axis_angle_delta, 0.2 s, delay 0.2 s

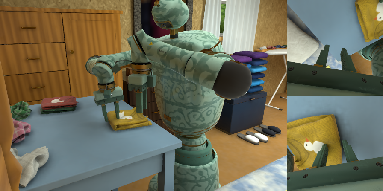R 463 21 854, -10 0 -100, 99 -12 -10, 38. L 425 212 950, 0 0 -100, -76 -65 0, 31. Base. Camera 754 806 1204, -47 -83 -30, -87 50 -1

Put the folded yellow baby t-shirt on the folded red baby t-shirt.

right position: -0.1 0.0 -0.6
